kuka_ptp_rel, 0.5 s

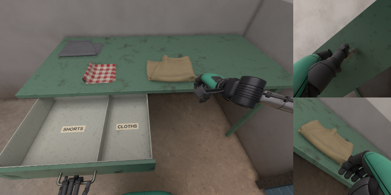R joints 49 78 -58 133 26 -59 69, 481 -241 934, 26 0 -97, 97 -1 26, 50, tips 15 15 125, 21 79 126, 4 79 125, -13 80 122, -27 82 110. L joints 19 50 -113 86 -81 -103 146, 226 260 658, 80 0 -60, -60 0 -80, 0, tips 64 -96 80, 24 -83 106, 5 -84 111, -13 -80 106, -33 -105 102. Torso joints 260. Base. Head -3 42. Camera 131 -5 1311, 66 -4 -75, -5 -100 0

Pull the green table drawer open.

R: PTP_REL {A1 -0.04, A2 0.03, A3 -0.03, A4 -0.24, A5 0.07, A6 0.27, A7 -0.07}
R: GRIP(49.8)
L: PTP_REL {A1 1.47, A2 2.49, A3 0.19, A4 4.23, A5 -0.57, A6 1.12, A7 -1.86}
L: SET_index({index_x 0.3, index_y -1.1, index_z -0.5})
L: SET_ring({ring_x 0.2, ring_y -1.3, ring_z 0.4})
SET_base({forward -0.3, left 0.0, turn_left 0.04})
